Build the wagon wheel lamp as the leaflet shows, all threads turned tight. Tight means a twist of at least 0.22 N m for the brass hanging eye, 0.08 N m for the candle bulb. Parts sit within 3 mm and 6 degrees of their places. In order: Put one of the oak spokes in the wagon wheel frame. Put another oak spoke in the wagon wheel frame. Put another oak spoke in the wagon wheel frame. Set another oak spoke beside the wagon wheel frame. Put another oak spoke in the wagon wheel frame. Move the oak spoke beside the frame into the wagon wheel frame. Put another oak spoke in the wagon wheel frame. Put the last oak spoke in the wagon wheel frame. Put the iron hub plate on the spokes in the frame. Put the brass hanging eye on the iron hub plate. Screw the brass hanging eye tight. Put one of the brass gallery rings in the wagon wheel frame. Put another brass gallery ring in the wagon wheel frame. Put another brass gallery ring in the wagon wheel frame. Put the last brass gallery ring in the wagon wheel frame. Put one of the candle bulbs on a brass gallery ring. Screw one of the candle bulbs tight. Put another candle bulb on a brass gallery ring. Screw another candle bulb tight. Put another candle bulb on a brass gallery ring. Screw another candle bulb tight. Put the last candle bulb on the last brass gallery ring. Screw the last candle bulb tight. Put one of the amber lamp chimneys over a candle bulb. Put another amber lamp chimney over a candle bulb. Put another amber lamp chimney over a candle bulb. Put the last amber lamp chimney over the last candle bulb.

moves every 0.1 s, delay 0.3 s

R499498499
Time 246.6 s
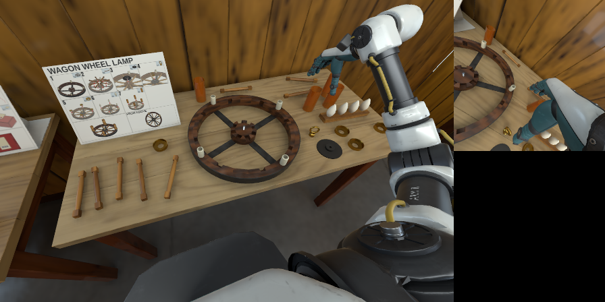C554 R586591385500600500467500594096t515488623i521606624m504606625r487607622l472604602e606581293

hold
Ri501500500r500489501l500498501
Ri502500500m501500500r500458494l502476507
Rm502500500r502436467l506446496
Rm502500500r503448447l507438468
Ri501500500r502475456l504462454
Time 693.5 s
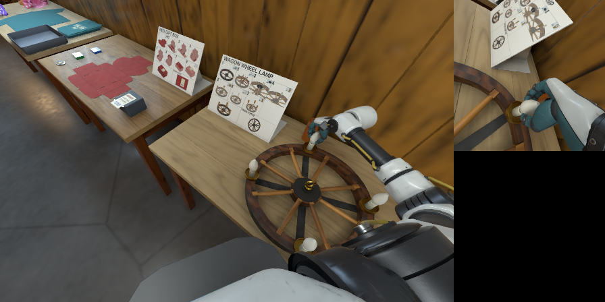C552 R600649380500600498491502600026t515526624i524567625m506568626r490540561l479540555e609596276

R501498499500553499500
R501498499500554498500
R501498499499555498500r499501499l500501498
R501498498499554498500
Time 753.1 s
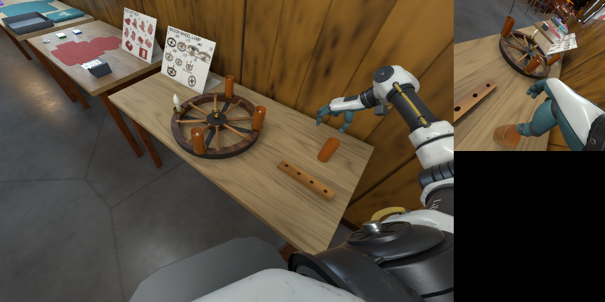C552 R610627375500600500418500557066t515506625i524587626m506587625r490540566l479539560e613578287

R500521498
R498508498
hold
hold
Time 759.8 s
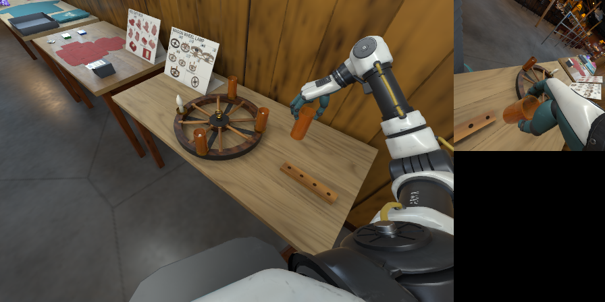C552 R573607369499600500401499513047t515513625i524575625m506575625r490543556l478542551e604584297

B540505534
B543505538
B545505540
B547506541
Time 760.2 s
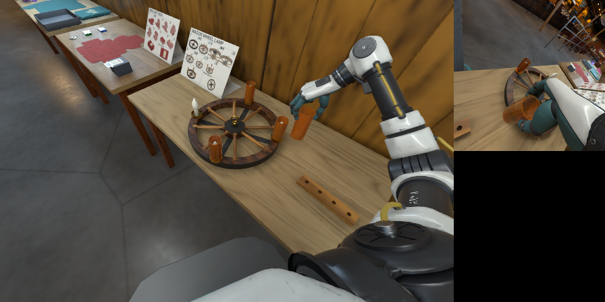C552 R573607369499600500401499513046t516513624i524575625m506575625r490543556l478542551e603583298

B549506542
B549506543
B548506543
B549506542
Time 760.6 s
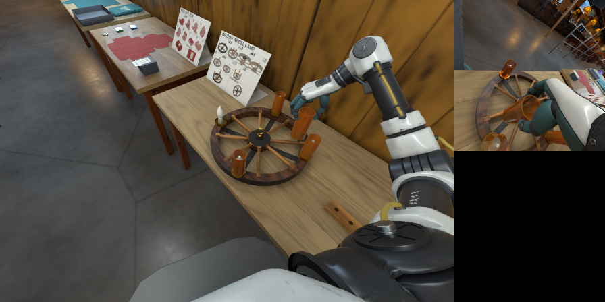C552 R573607369499600500401499513046t516513624i524575625m506575625r490543556l478542551e603583298

B546506540
B543505538
B540504535
Rt500513499 B536504531
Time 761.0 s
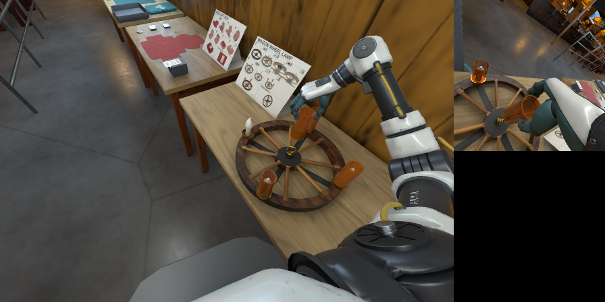C552 R573607368500600500401500513046t516513624i524575625m506575625r490543556l478542551e603583297

B532504528
B526503523
B521502518
B515501513
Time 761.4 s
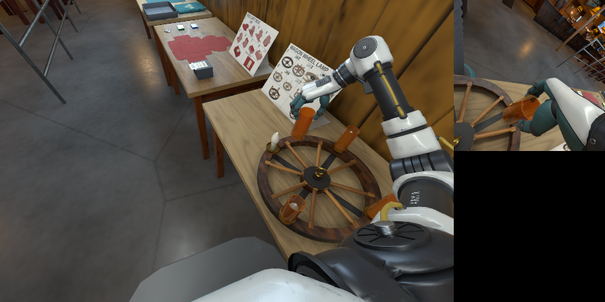C552 R573607368500600500401500513047t515513624i524575625m506575625r490543556l478542551e605583295

B509501508
hold
hold
R499499497
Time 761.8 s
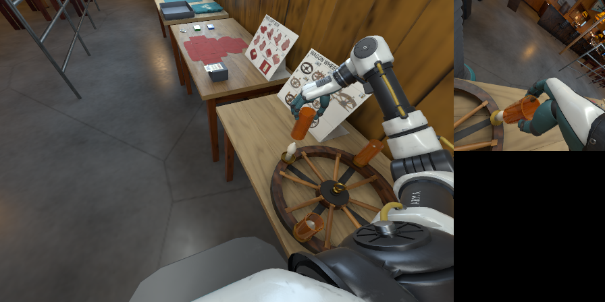C552 R573607368500600500401500513047t515513624i524575625m506575625r490543556l478542551e607583293

R500504494
R501510492
R502512491
R502510491
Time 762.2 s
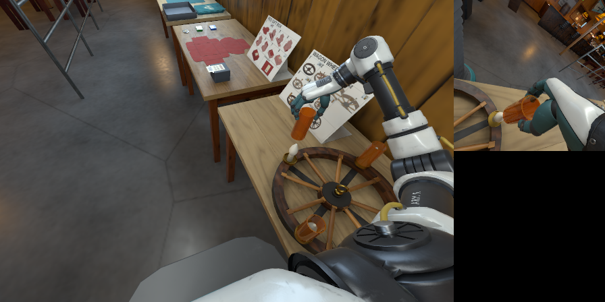C552 R573607368499600500401499513047t515513624i524575625m506575625r490543556l478542551e607583293

R501505493500501500500
hold
hold
hold
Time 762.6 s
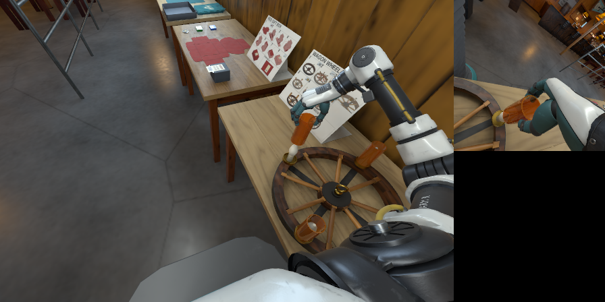C552 R574612365500600500401500513047t515513624i524575625m506575625r490543556l478542551e611580288

hold
hold
R498498500
hold
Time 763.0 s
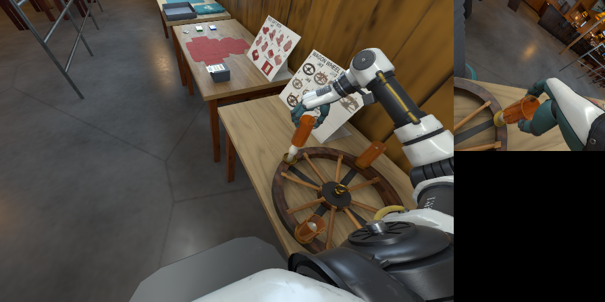C552 R574612365499600500401500514047t515513624i524575625m506575625r490543556l478542551e612579288

hold
hold
R499510499
R498522499500500499500
R498531499
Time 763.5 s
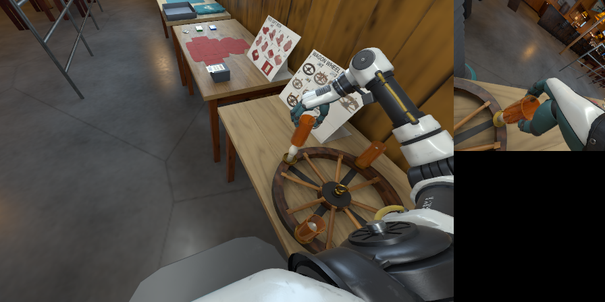C552 R574612365499600500401499514047t515513624i524575625m506575625r490543556l478542551e611580288

R498534499
R499534499
R499533499501500499500
R499527499
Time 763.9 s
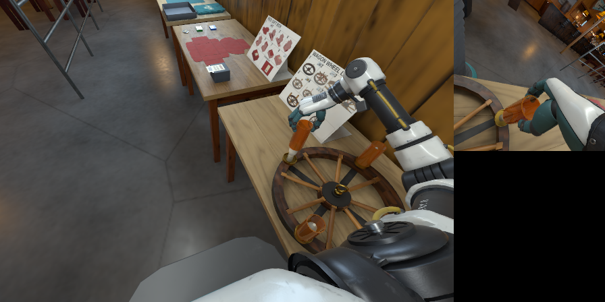C552 R574620365500600500401500514047t515513624i524575625m506575625r490543556l478542551e610584288

R499520498
R499510499
hold
hold
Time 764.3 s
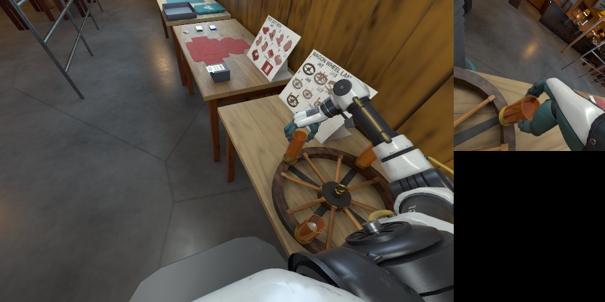C552 R574635365501600500401501514047t515513624i524575625m506575625r490543556l478542551e607592286

hold
R499498499
hold
R499500499
R499501498
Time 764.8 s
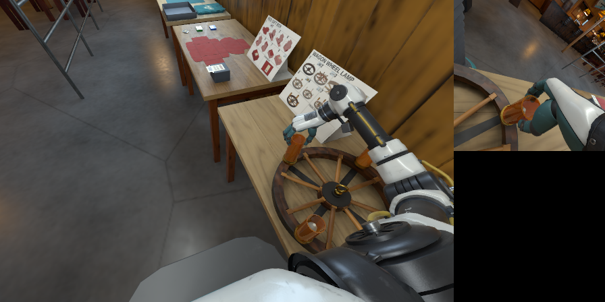C552 R574637365501600500401501514047t515513624i524575625m506575625r490543556l478542551e606593286

R499503498
R499503499
R499504499
R499504499
R499505499
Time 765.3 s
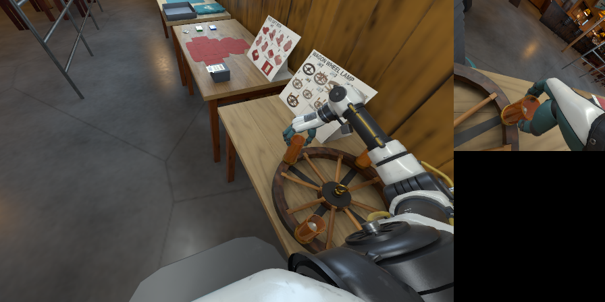C552 R574638365501600500401501514047t515513624i524575625m506575625r490543556l478542551e606593285

R499505499
R499504499
hold
hold
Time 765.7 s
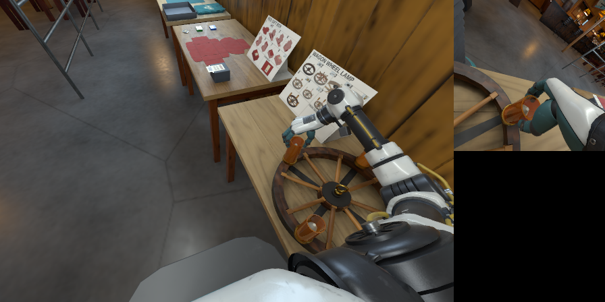C552 R574641365501600500401501514047t515513624i524575625m506575625r490543556l478542551e605594285

R499499499t500512499i499495500m500494499
Rt500505500i500498500m500497500
Rt500499500i500501500m500501500
Rt500497500i500503500m500503500
Rt500496500i500505500m500505500
Rt500489500i500514500m500514500r500499502l500498502
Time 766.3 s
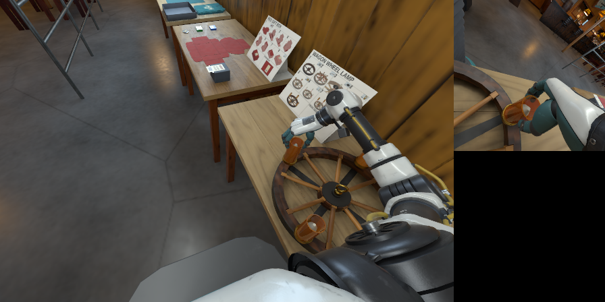C552 R574642365501600500401501514047t515513624i524575626m506575625r490543556l478542551e605595285

R499498499t500493500i500512500m500512500r500498506l500498505
Rt500496500m500508500r500498504l500499504
Rt500501500r500497504l500500503
R500497499r500498504l501500504
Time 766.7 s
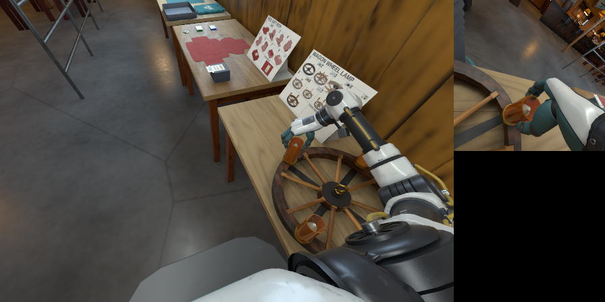C552 R574642365501600500401501514059t515507625i524581626m506581625r490543556l478541551e604595285

R500496499l501499504
R499488499
R499477499r500500502
R499463499r500501501l500500501
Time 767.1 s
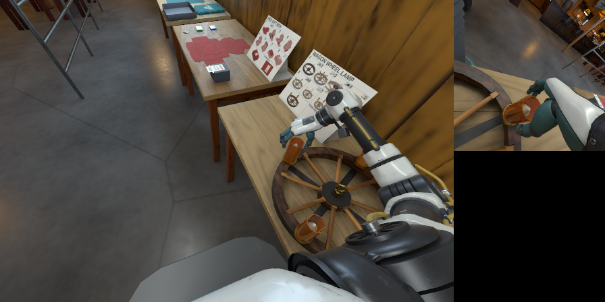C552 R574641365501600500401501514070t515504625i524589626m506589625r490539563l479540557e605595285

R499453499r500501501
R499448499r500501501
R499449499
R499456499
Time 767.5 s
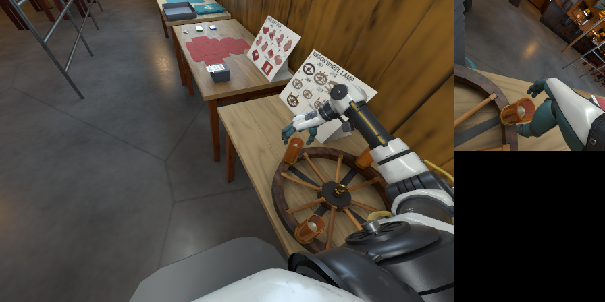C552 R574634365501600500401501514070t515504625i524589626m506589625r490539565l479539559e607591286

R499465500
R499479499
R499490499
hold
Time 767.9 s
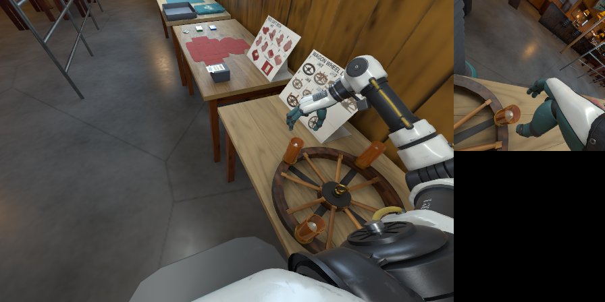C552 R574614365501600501401501514070t515504625i524589626m506589625r490540566l479539560e611581288

hold
hold
hold
hold
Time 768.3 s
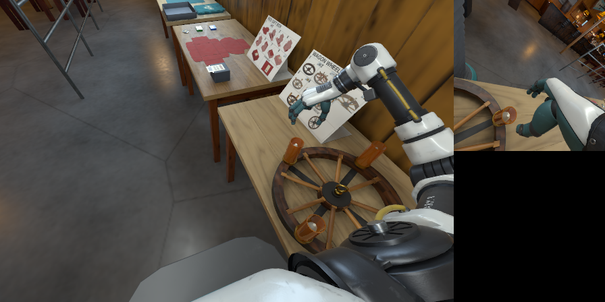C552 R574609365501600500401501514070t515504625i524589626m506589625r490540566l479539560e612579288

hold
hold
hold
hold
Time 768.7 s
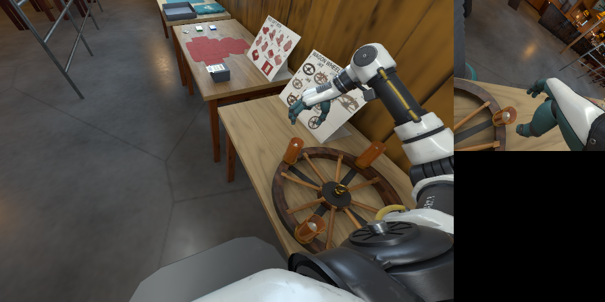C552 R574609365501600500401501514070t515504625i524589626m506589625r490540566l479539560e611579288

hold
hold
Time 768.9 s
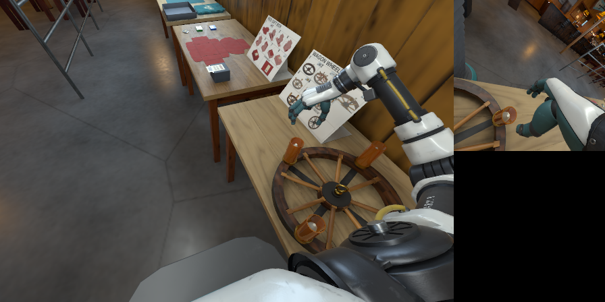C552 R574609365501600500401501514070t515504625i524589626m506589625r490540566l479539560e611579288

R499498499
done
